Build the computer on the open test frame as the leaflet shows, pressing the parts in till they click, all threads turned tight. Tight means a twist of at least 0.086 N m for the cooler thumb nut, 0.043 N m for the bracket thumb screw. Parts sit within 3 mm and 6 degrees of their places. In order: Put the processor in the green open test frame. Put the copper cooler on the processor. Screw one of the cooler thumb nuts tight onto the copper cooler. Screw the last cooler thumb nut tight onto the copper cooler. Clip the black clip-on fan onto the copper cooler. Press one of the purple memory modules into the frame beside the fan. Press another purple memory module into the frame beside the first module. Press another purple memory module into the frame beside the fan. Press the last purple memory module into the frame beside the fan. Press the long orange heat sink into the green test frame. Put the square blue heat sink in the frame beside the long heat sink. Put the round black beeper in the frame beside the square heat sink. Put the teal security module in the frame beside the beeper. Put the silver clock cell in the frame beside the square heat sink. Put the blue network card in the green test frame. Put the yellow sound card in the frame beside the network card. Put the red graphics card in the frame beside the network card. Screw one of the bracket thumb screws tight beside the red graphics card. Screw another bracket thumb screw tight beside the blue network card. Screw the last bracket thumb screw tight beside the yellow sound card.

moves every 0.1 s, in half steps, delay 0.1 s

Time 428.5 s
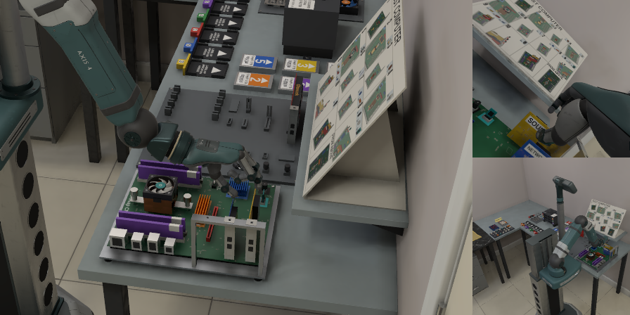C537 R506729530549587492586450487022t515520625i515571625m507543574e409623541

Rt500501500i500499500 B467500500
Rt500505500i500496499 B457500500
Rt500501500i500501500 B449500499
Rt500501500i500498500 B443500499
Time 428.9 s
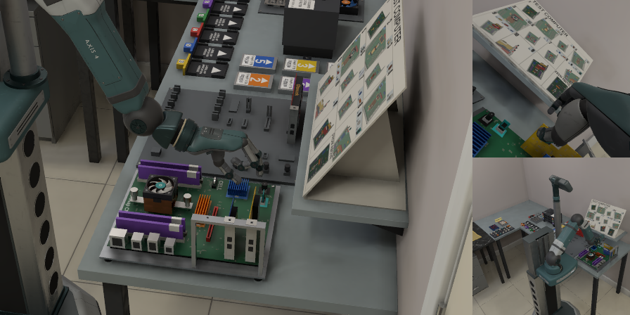C537 R508729542549587492586450487019t515522624i515569625m507543574e411623553

Rt501506499i501493499m500500498 B437500499
Rt500500501i500501500m499500500 B432500499
Rt500505499i500496499m500500499 B429500499
Rt499499501i499504501m500500501 B428500499
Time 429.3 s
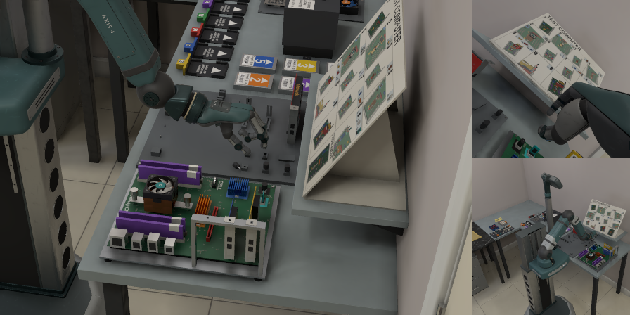C537 R513729570549587492586450486014t515525624i516566625m506543573e416623586

Rm500500501 B429500499
B430500499
Rt500499500 B434500499
B439500499
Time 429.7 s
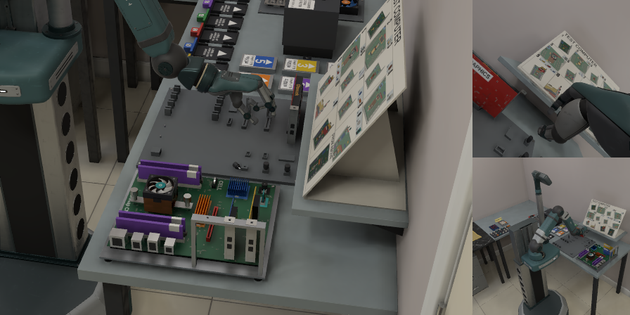C537 R517729595549587492586450486016t515525625i515568625m506543574e420623607

B446500499
B453500500
B461500500
B471500500
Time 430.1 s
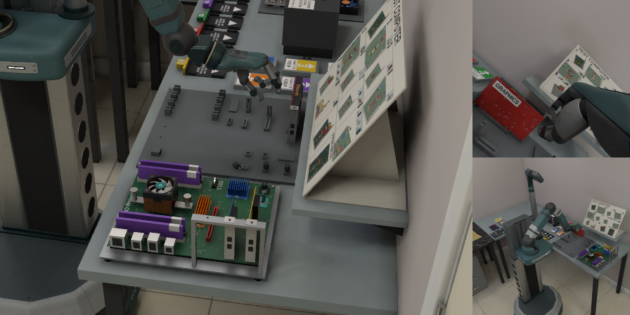C537 R521729618549587492585450486016t515525625i515569625m506543574e423623630

B481500500
hold
hold
hold
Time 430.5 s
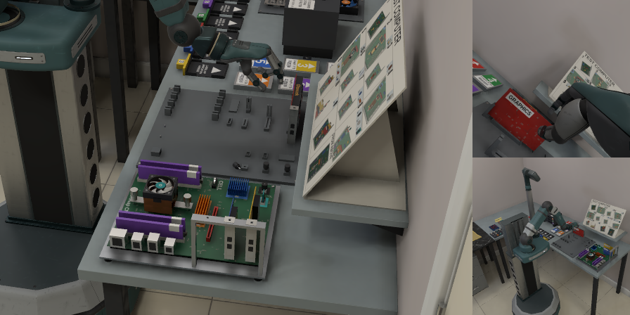C537 R522729627549587492585450486016t515525624i515569625m506543574e425623638

hold
hold
hold
hold
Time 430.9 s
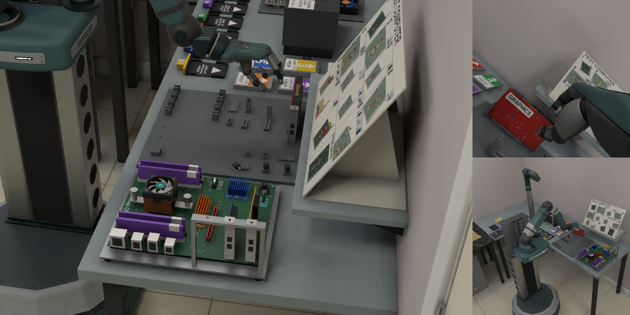C537 R522729626549587492585450486016t515525625i515569625m506543574e425623638

R519510508502498499500
R541520516
R555530522502496499500
R557534522504496499500
